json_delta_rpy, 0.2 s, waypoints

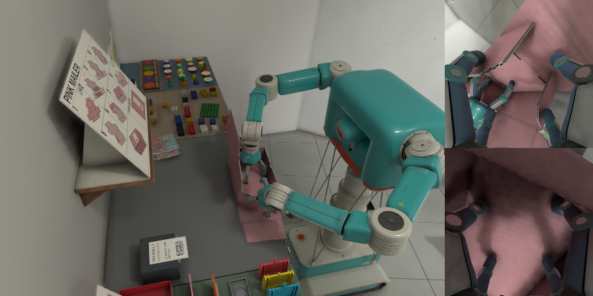R 500 -48 795, 0 0 -100, -90 43 0, 100, tips 0 -57 123, 58 0 123, 0 57 123, -55 0 123. L 500 137 845, -5 -66 -75, 7 74 -67, 100, tips 0 56 123, 59 0 123, 0 -57 123, -56 0 123. Base. Camera 809 864 1721, -16 -75 -64, -98 21 0

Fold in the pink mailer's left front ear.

{"right": {"position": {"x": -0.1, "y": -3.0, "z": -16.7}, "rotation": {"roll": -0.1, "pitch": 0.1, "yaw": -0.2}, "grip": 0.79, "thumb": {"thumb_x": 0.0, "thumb_y": 0.3, "thumb_z": 0.2}, "index": {"index_x": -3.0, "index_y": 0.0, "index_z": 2.0}, "middle": {"middle_x": 0.0, "middle_y": -1.9, "middle_z": 0.5}, "ring": {"ring_x": -8.3, "ring_y": 0.0, "ring_z": -0.3}}, "left": {"position": {"x": 12.1, "y": -26.8, "z": -0.9}, "rotation": {"roll": 0.2, "pitch": 0.8, "yaw": -0.2}, "thumb": {"thumb_x": 0.0, "thumb_y": -0.1, "thumb_z": -0.1}, "index": {"index_x": -2.1, "index_y": 0.0, "index_z": -0.2}, "middle": {"middle_x": 0.0, "middle_y": -0.1, "middle_z": -0.8}, "ring": {"ring_x": -0.1, "ring_y": 0.0, "ring_z": 0.0}}, "base": {"forward": 0.2, "left": 0.0, "turn_left": 0.0}}
